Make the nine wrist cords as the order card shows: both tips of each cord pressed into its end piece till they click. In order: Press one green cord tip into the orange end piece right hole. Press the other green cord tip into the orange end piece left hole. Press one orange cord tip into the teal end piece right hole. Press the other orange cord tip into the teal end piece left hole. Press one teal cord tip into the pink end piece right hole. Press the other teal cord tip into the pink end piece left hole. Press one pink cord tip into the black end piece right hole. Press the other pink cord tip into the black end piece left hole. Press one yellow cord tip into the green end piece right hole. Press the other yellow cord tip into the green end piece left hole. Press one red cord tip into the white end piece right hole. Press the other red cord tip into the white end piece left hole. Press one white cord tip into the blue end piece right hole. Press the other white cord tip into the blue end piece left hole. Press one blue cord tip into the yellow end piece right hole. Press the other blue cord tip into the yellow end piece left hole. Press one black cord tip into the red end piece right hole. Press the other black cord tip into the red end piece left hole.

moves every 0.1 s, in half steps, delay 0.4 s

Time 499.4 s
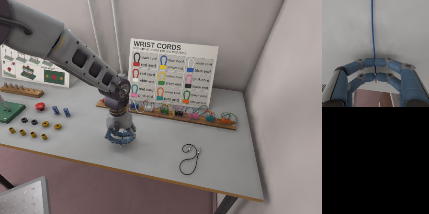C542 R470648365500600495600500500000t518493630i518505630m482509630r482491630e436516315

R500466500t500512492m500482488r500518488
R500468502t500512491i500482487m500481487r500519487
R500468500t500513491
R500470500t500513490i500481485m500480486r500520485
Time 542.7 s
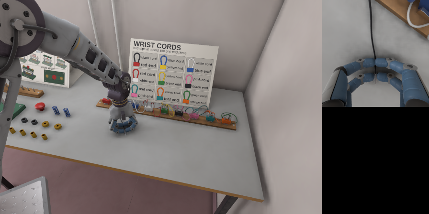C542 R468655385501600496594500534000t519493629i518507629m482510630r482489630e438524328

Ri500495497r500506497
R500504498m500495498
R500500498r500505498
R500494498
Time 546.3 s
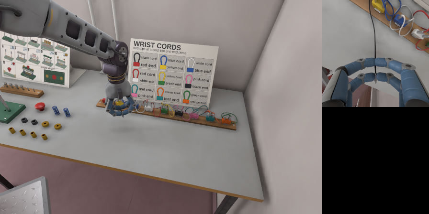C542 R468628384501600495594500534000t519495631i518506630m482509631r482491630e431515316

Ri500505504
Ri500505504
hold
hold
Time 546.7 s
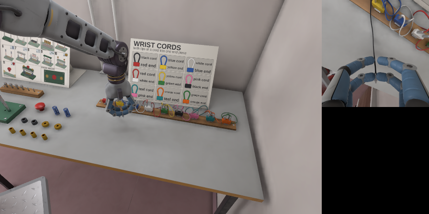C542 R468628384501600495594500534006t519490640i518513638m482509631r482491631e431515316

hold
hold
hold
R500484498512506498500
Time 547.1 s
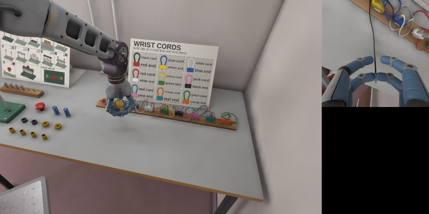C542 R468628384501600495594500534014t519489641i518519643m482509631r482491631e431515316

R500466498526512496500
R492434503547524490500
R484414515567534487500
R469404530575536487500
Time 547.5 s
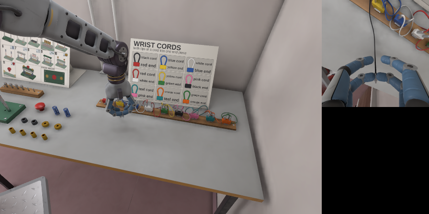C542 R468628384501600495594500534015t519489641i518520644m482509631r482491631e431515316

R461414545576532491500
R453424559573534500500
R450428563570536504500
R449432570564522495500
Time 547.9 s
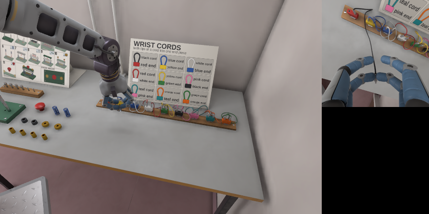C542 R467617386509597524598487517015t519489641i518520644m482509631r482492630e424508300

R448434574558506482500
R451438579559512490500
R454444587562524506500
R466454595561530512500
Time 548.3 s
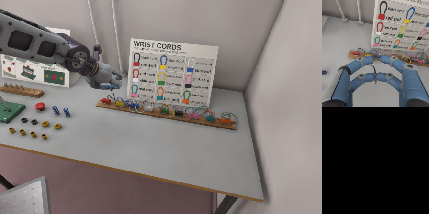C542 R459600398522574564598484485015t519489641i518520644m482509631r482492630e414504284

R479472601556530509500
R492512597549530504500
R500554583542532499500
R497592555534532494500
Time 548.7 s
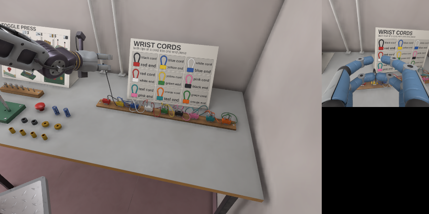C542 R450586414534541585594490468015t519489641i518520644m482509631r482492630e412504287

R489610528529532491500
R483618505522528488500
R481618493516524485500
R478612479506516487500
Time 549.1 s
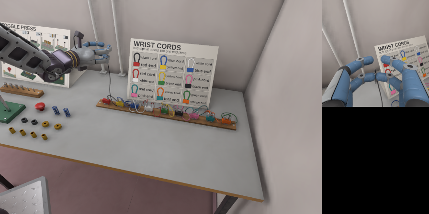C542 R448586432551513585585508448015t519489641i518520644m482509631r482492630e412511312

R476604468494508489500
R477582459487500494500
R481560461485498496500
R487538470487498498500
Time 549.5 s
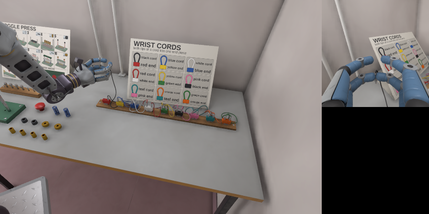C542 R446607434567496574574512434015t519489641i518520644m482509631r482492630e406528340

R491524481490498500500
R495512493
hold
hold
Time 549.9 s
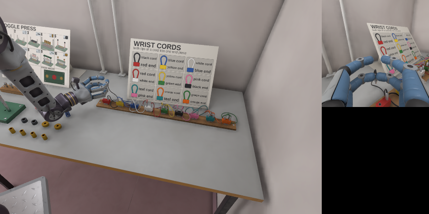C542 R441625427569497573573504431015t519489641i518520644m482509631r482492630e402538350

R500498500
hold
hold
hold
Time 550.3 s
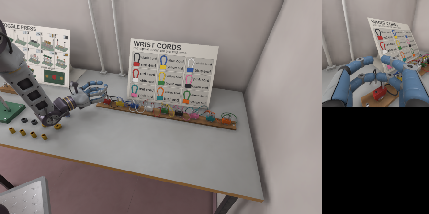C542 R440628425568500573573500432015t519489641i518520644m482509631r482492630e401538350

R500514498
R499526496500500498500
R500530498
R500522500
R500518500
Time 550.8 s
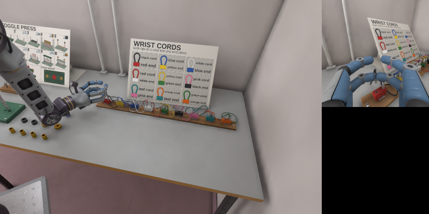C542 R440628425568500573573500432015t519489641i518520644m482509631r482492630e401538350

R500516500
R500516500
R500514500
R502512500
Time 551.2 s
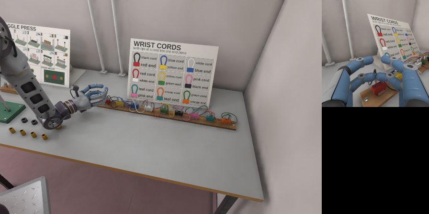C542 R440633424568500573573500432015t519489641i518520644m482509631r482492630e400542354

hold
hold
hold
R502514500
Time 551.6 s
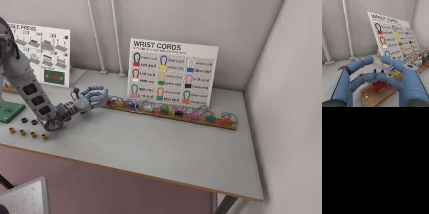C542 R440635424568500573573500432015t519489641i518520644m482509631r482492630e400544355

R502518500
R502522500
R502518502
hold
hold
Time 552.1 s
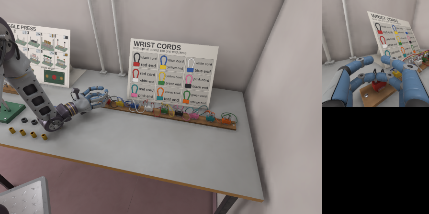C542 R440636424568500573573500432015t519489641i518520644m482509631r482492630e400545355

hold
R504508499i500502502m500485491r500514491
R502502500i500499500m500499500r500501500
R502500500t500499500i500500501m500500501r500500501
Ri500500501m500501500r500499500
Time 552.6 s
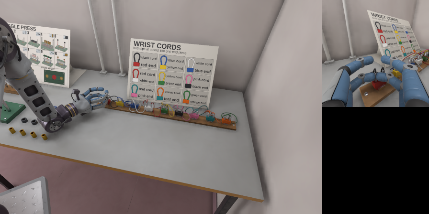C542 R440637424568499573573500432015t519489641i518520644m482509631r482492630e400546356

Rt500498500m500501500
Rt500498499i500503501m500502499r500499499
R500500500t500495499i500507502m500506500r500495500
R497498496t500496495i500517502m500509500r500491500
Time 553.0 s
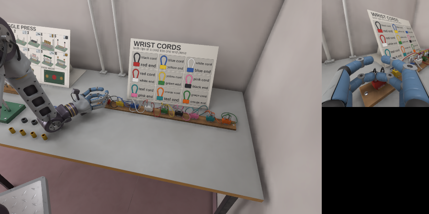C542 R439637424568500573573500432015t519489641i518521644m482509631r482491631e400545356

R487496486t500496493i500520501m500507500r500491500
R480490477t500497493i500517500m500503500r500496500
R477472471500498500500t500498495i500511499
R482448469498496500500
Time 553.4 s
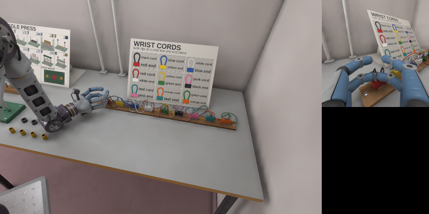C542 R440637424568500573573500432021t519486640i518523646m482512631r482489630e400545356

R497416458496496501500t500500498i500502499
R515392447496498501500t500501499
R528380438i500498500
R534382437500502500500i500498499
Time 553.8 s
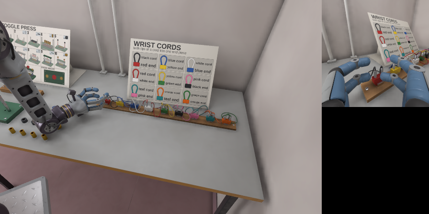C542 R436634420568500574574500432045t519482632i518543647m482518631r482482631e397542353

R533392444502504500500i500497498
R530408452504504499500i500497496
R523436466i500497496
R512458478i500498496
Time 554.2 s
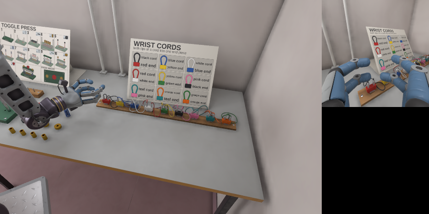C542 R438615410566502575575498434046t519483631i518545646m482518631r482482631e401524334

R507482491502502500500i500498496
Ri500498496
R500500502i500498496
Ri500498496
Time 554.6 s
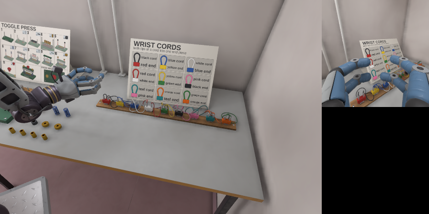C542 R444596400567500574574500433041t519483631i518540643m482518631r482482631e405511312

R500500500i500497496
Ri500497496
Ri500497496
Ri500498496
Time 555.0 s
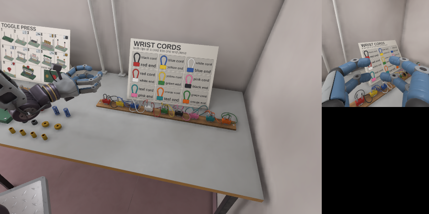C542 R445593399568500573573500432038t519483631i518537638m482518631r482482631e406510309

Ri500498497
Ri500498499
Ri500497500
Ri500497500
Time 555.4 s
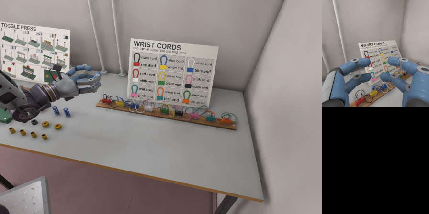C542 R445593399568500573573500432034t519483631i518534633m482518631r482482631e406510309

Ri500497500
Ri500497500
Ri500497500
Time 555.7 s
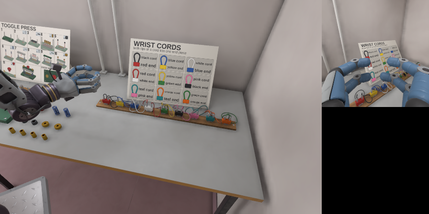C542 R445593399568500573573500432033t519483631i518532631m482518631r482482631e406510309

Ri500497500
Ri500497500
Ri500497500
Ri500497500
Ri500497500
Ri500497500
Ri500496500
hold
Ri500497500
Ri500497500
done
